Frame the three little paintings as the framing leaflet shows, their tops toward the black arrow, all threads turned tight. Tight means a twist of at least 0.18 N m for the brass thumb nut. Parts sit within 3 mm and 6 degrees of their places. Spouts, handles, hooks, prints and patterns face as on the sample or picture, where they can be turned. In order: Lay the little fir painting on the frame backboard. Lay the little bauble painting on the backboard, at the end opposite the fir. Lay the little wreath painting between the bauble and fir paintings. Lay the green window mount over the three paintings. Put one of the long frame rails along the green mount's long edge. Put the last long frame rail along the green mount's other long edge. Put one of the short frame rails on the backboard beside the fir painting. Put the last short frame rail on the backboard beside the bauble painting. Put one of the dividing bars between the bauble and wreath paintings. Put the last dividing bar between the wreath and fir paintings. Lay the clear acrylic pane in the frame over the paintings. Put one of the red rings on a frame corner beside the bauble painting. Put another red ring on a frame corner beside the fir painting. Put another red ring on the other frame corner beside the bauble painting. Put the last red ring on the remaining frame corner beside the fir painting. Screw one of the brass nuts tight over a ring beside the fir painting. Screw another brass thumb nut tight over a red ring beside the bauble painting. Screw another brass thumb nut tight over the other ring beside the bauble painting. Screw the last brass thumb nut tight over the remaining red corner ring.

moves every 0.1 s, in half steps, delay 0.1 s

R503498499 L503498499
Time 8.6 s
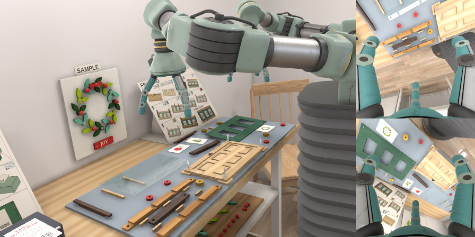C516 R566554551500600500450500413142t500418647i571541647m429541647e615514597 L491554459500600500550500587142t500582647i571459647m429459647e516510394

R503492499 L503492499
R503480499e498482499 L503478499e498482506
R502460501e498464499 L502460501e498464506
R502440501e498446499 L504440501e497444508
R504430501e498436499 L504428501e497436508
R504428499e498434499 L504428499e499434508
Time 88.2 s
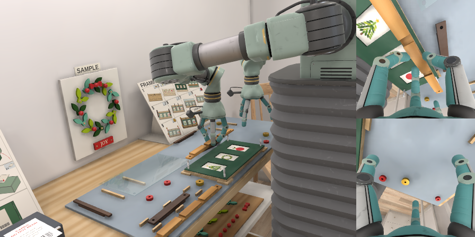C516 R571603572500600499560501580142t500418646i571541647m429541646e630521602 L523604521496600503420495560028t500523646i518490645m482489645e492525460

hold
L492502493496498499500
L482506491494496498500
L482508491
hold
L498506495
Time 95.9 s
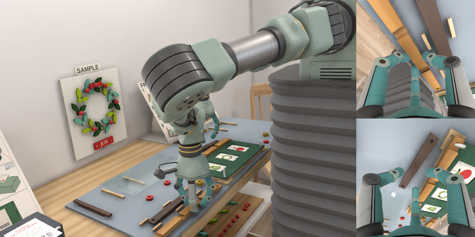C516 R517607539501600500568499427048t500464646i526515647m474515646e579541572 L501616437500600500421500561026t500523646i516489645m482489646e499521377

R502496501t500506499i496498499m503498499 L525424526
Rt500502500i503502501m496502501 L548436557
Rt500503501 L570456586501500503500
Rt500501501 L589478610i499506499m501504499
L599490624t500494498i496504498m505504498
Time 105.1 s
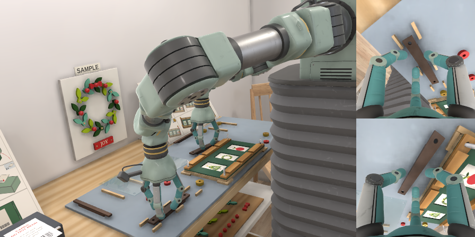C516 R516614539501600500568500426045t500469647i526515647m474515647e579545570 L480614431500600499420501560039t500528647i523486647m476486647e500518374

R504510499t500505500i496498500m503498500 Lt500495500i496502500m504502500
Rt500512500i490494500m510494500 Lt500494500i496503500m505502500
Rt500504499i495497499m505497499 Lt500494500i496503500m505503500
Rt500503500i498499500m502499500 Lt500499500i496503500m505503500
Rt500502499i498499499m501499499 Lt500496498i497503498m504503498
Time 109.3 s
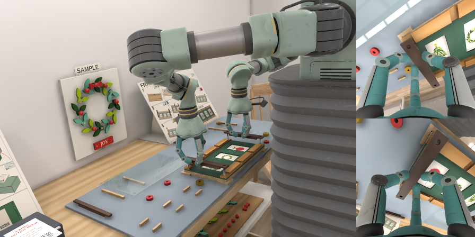C516 R552607538501600503440503420025t500477647i515511646m484511645e600545587 L505607487506600502560495580025t500522647i516489645m485489646e484514426

R503508499 L503508499
R503508499 L502506501
hold
L502500501
hold
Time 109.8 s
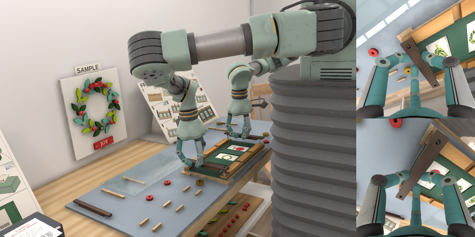C516 R552608538501600503440503420024t500477647i514511645m485511645e601545586 L505608487506600501560496580025t500522647i516489645m485488646e484515427

hold
R500500500 L501504498503500499500
R500500500501502503500 L499510497
L497516497
R500502500 L498518499
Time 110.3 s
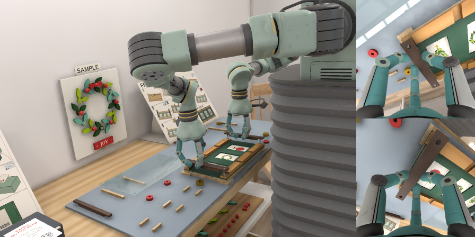C516 R552608538501600503440503420024t500477647i514511645m485511645e600545586 L505609487506600502560495580025t500522647i516489645m485488646e484516426

R499502502500500500500 L501514498
L503508497
R500502500 L503504499
L500502500
R503502497 L502502501
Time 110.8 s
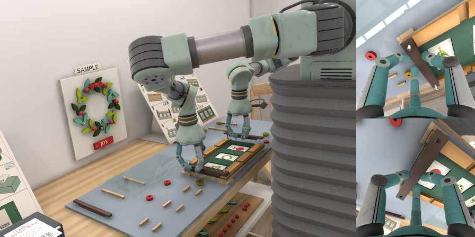C516 R552608538501600503439503421023t500477647i514511645m486511645e601545586 L504612486506600502560494580024t500523647i516489645m485489646e484518426

L502502501
R506504496
Lt500495498i498503499m502503499
Lt500498499i499501499m501501499
R503504499 Lt500501500i501500500m499500500
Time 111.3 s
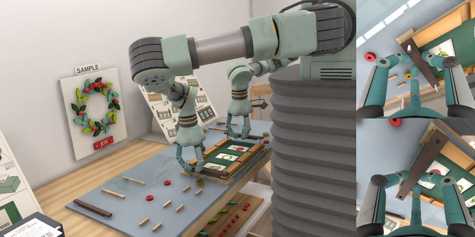C516 R552608538500600503439503421023t500477647i513510644m485510644e601546586 L504613486506600502560494580025t500523647i515489645m485489646e484518426

Lt500502500i502499500m498499500
R500504500 L503496499t500503500i503499500m497498500
Ri499497499m501497499 L503486499t500504500i504498500m496498500
L501472496t500505500i507497501m493498501
R503504499 L492460480499500504500t500503499i506498501
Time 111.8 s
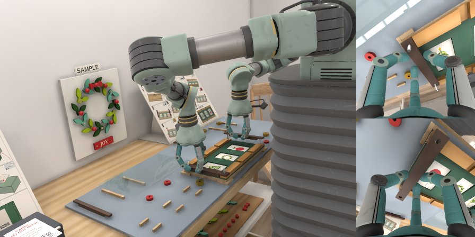C516 R552608538501600503439503421022t500477647i513510644m486510644e601546586 L504612486506600502560494580033t500527648i519487645m482486646e484518426

R503506499 L485452465497500508500i505499501m495499501
L479454452496500511500
L480458455497500509500m498500500
L486472468497500508500
hold
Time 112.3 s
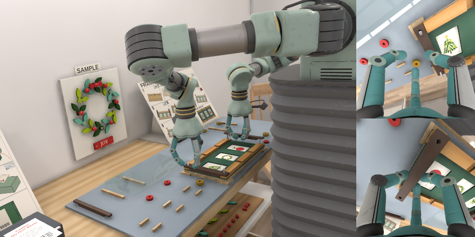C516 R552609538500600503439503421022t500477647i512510644m486511644e601546586 L501604479501600501560499580042t500529647i524485646m476485647e484512420

L500494494
hold
hold
R503494499
R503486499
R501480498
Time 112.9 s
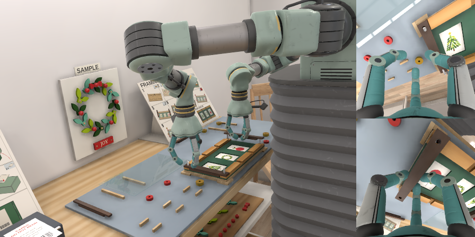C516 R552609538501600503439503421022t500477647i512511644m486511644e601546586 L500603478500600500560500580042t500529647i525485646m475486646e484510418

R496476499
R487482500
R481488500
hold
R492496499
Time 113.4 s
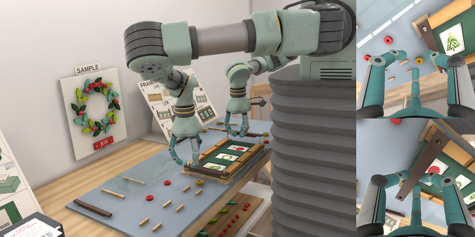C516 R550606538501600503439503421022t500477647i513511644m486511644e599544586 L500603478500600500560500580042t500529647i525485646m475486646e484510418

hold
hold
hold
R509502499503500499500
R515508499505500498500
R518512498508498494500
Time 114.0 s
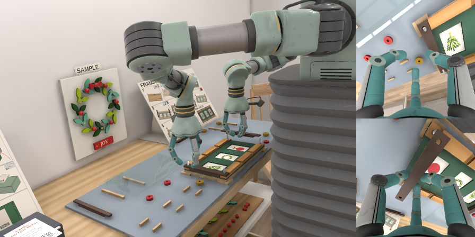C516 R549606538501600503439503421022t500477647i513511644m486511644e598544586 L500603478500600500560500580042t500529647i525485646m475486646e484510418

R518510498508498494500
R513506498
hold
R504504499
R504506499
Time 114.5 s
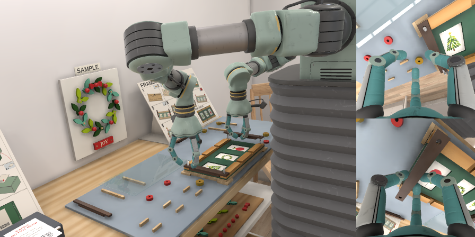C516 R552608538504600508440508420022t500477647i513511644m486511644e597544585 L500603478500600500560500580042t500529647i525485646m475486646e484510418

R503508499
R503508499
hold
hold
hold
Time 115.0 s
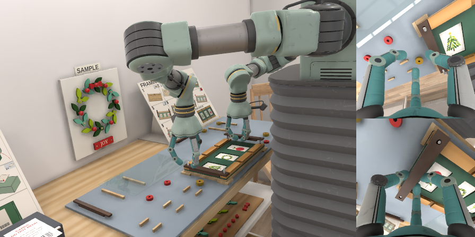C516 R552610538504600508440508420022t500477647i513511644m486511644e597545585 L500603478500600500560500580042t500529647i525485646m475486646e484510418

hold
R504504501504500499500
R503510503507500498500
R503514503
R503514503
R504510501
R506506500502500501500
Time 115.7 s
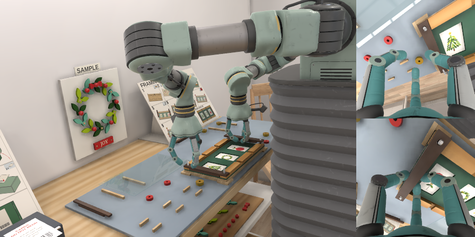C516 R552612538505599511440511420022t500478646i513511644m486511644e596546584 L500603478500600500560500580042t500529647i525485646m475486646e484510418

R504502501
hold
R501498503
R502498501
hold
Rt500504499m501497500
Rt500501500i500499500m500499500
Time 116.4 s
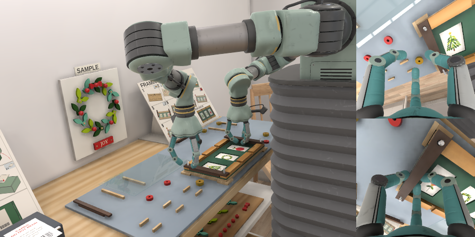C516 R552613538505599511440512421023t500478646i513512644m486512645e596546583 L500603478500600500560500580042t500529647i525485646m475486646e484510418

Rt500499500i501500500m499500500
Rt500498500i502501500m498501500
Rt500497500i503501500m496501500
Rt500496500i504502500m495502500
Rt500496500i509502501m492502501
Ri509501502
Rm495500502
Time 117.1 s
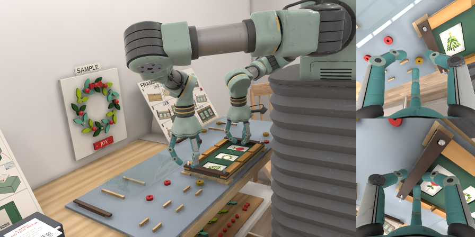C516 R552613538504599511440512421033t500473647i517514645m481514645e596546583 L500603478500600500560500580042t500529647i525485646m475486646e484510418

Ri504500501m497500501
R503494499i504500501m498500501
R504478499i505501501
R504460499m499500500
R502446501i501500500
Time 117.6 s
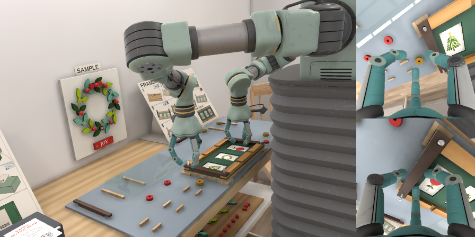C516 R552612538505599511440512421041t500471647i525514646m476515646e596546583 L500603478500600500560500580042t500529647i525485646m475486646e484510418

R502444501
R503458499
Ri499500500
hold
hold
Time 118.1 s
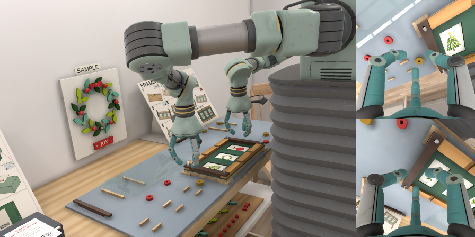C516 R552603538504599511440512421042t500471647i526515646m475515646e594540585 L500603478500600500560500580042t500529647i525485646m475486646e484510418

hold
B501504500
B503515500
B506530500
L496500494 B509543500
B511550500
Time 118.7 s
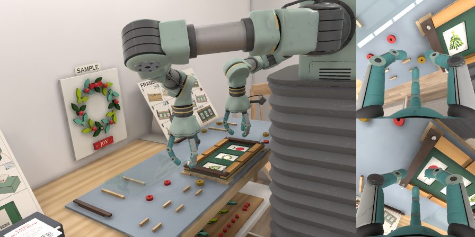C516 R549603536504599511440511421042t500471647i525515646m475515646e590540581 L497602476499600500560501580042t500529647i525485646m475486646e480510414

B511551500
B509545500
B507533500
B503517500
hold
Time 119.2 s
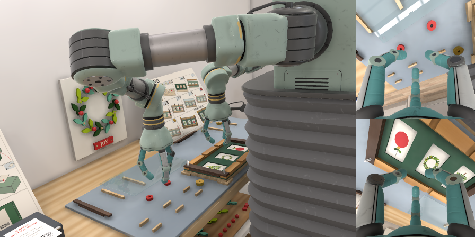C516 R529603518505599512441513421042t500471647i525515646m475515646e573540566 L477604458501600501560499580042t500529647i525485646m475486646e463510399

hold
hold
hold
hold
hold
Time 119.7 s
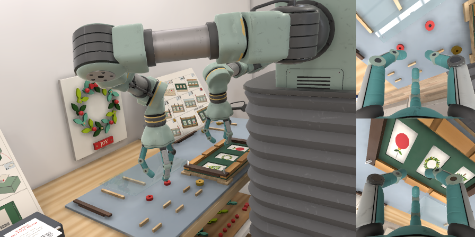C516 R531603519504599511440511421042t500471647i525515646m475515646e572540565 L478602459499600500560500580042t500529647i525485646m475486646e462510398

hold
hold
hold
R500498506498488499500t500505500i496498500m504498500 L488498498t500495500i496503500m504502500
R494498511499472497500 L465500492
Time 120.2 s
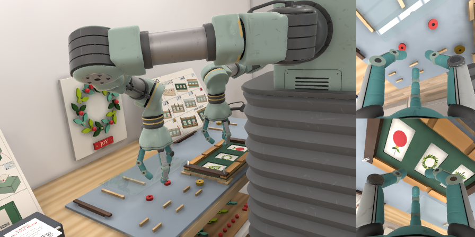C516 R530603518504599511440512421042t500471647i525515646m475515646e572540565 L478603458500600500560500580042t500529647i525485646m475486646e462510398

R486500521498448495500i496498500 L430504482t500499500i499501500m501501500
R482500528496428492500t500503499i496497499m504497499 L405504475t500496498i495503498m506504498
R477500534494412492500t500500499i499499500m501499500 L383506470t500499500i499500500m500501500
R476500538493404491500t500499500 L369506469t500496499i496502499m504502499
R475500540493400491500 L361508466t500496499i495503498m505503498
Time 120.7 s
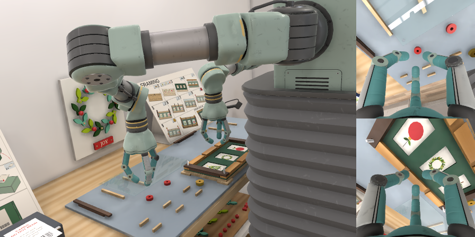C516 R527604522504599511472512405030t500477646i520512646m480512646e572536567 L464604455500600500560500580030t500524646i520489646m480489646e463510394

R475500540493400491500 L359508466499502502500t500500501i501500501m499499501
R475500540494398492500 L367506468t500502501
R475500540494398492500 L381506471
R475500540494398494500 L408504478
R475500540494398494500 L434502483
